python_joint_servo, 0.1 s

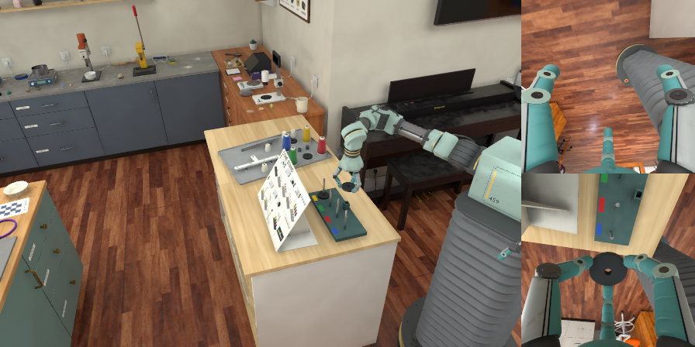R joints 131 77 -118 105 -122 123 26, 392 -475 284, 0 0 -100, -74 67 0, 52, tips 0 -34 146, 29 17 146, -30 17 146. L joints 117 45 -87 113 -109 128 -64, 404 205 377, 0 0 -100, 0 -100 0, 142, tips 0 82 147, 71 -41 147, -71 -41 147. Torso joints 439. Base. Camera 1371 358 1232, -45 -69 -57, -81 58 -5
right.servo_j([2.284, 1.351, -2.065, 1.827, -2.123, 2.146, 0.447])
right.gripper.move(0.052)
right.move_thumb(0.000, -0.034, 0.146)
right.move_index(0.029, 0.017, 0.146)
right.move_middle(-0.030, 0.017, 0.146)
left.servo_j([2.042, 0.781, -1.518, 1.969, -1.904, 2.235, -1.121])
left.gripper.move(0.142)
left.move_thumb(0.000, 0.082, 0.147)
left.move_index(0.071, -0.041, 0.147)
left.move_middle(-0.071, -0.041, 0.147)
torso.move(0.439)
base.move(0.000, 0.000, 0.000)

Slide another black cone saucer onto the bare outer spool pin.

right.servo_j([2.174, 1.425, -2.075, 1.882, -2.125, 1.998, 0.505])
right.gripper.move(0.037)
right.move_thumb(0.000, -0.024, 0.143)
right.move_index(0.017, 0.010, 0.142)
right.move_middle(-0.019, 0.011, 0.144)
